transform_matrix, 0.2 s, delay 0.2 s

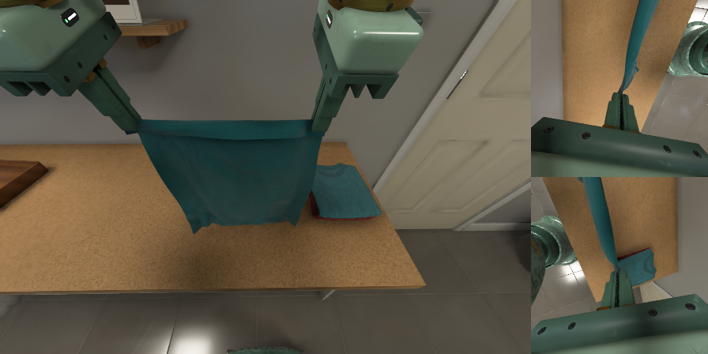R 416 -74 1149, 25 2 -97, 97 0 25, 3. L 416 186 1151, 26 1 -97, -97 -1 -26, 3. Base. Head 0 46. Camera 194 0 1267, 70 0 -72, 0 -100 0
right matrix: -0.006 0.967 0.254 0.416 1.000 0.001 0.019 -0.074 0.018 0.254 -0.967 1.149; gripper: 0.003
left matrix: 0.010 -0.967 0.255 0.416 -1.000 -0.007 0.012 0.186 -0.009 -0.255 -0.967 1.151; gripper: 0.003
base: 0.000 0.000 0.000
head: 0.001 0.799

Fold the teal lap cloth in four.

right matrix: -0.006 0.967 0.255 0.416 1.000 0.001 0.020 -0.075 0.019 0.255 -0.967 1.150
left matrix: 0.009 -0.967 0.255 0.416 -1.000 -0.007 0.012 0.186 -0.010 -0.255 -0.967 1.151
base: 0.000 0.000 0.001
